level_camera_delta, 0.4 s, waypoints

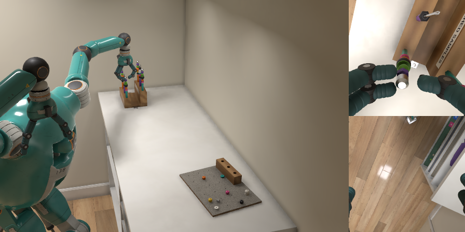R -391 606 1087, -1 100 0, 71 0 70, 126, tips 0 -75 146, 12 74 147, -12 74 147. L -273 805 2185, 0 100 0, 83 0 56, 22, tips 0 20 129, 12 -19 130, -12 -19 131. Base. Camera 1772, 0 43 90, 100 0 0

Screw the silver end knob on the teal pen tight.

R500500500 L497499502500392500499t500500500i500500500m500500500 B500500500
